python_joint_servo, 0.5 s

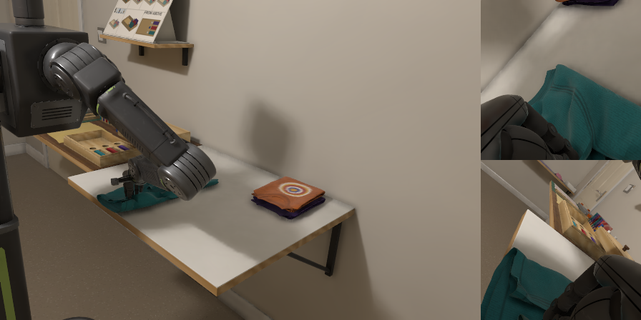R joints 29 54 -86 126 21 -26 15, 275 -38 824, 8 24 -97, 30 92 25, 0, tips 12 36 104, 18 42 105, 2 43 106, -11 38 103, -24 40 92. L joints 62 23 -100 103 27 -70 84, 451 0 830, -9 2 -100, -98 19 9, 0, tips 11 -35 105, 18 -42 106, 2 -42 107, -11 -38 102, -23 -40 92. Torso joints 781. Base. Camera -318 -1037 1385, 69 63 -35, 69 -72 7
right.servo_j([0.508, 0.939, -1.500, 2.206, 0.372, -0.452, 0.260])
right.gripper.move(0.000)
right.move_thumb(0.012, 0.036, 0.104)
right.move_index(0.018, 0.042, 0.105)
right.move_middle(0.002, 0.043, 0.106)
right.move_ring(-0.011, 0.038, 0.103)
right.move_little(-0.024, 0.040, 0.092)
left.servo_j([1.084, 0.403, -1.753, 1.793, 0.466, -1.230, 1.470])
left.gripper.move(0.000)
left.move_thumb(0.011, -0.035, 0.105)
left.move_index(0.018, -0.042, 0.106)
left.move_middle(0.002, -0.042, 0.107)
left.move_ring(-0.011, -0.038, 0.102)
left.move_little(-0.023, -0.040, 0.092)
torso.move(0.781)
base.move(0.000, 0.000, 0.000)

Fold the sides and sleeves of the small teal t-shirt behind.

right.servo_j([0.505, 0.970, -1.531, 2.156, 0.379, -0.243, 0.210])
right.move_thumb(0.019, 0.073, 0.078)
right.move_index(0.015, 0.018, 0.092)
right.move_middle(0.005, 0.028, 0.098)
right.move_ring(-0.011, 0.038, 0.102)
right.move_little(-0.023, 0.041, 0.092)
left.servo_j([1.116, 0.451, -1.779, 1.807, 0.499, -1.152, 1.406])
left.move_thumb(0.019, -0.078, 0.077)
left.move_index(0.015, -0.017, 0.091)
left.move_middle(0.005, -0.027, 0.098)
left.move_ring(-0.010, -0.038, 0.102)
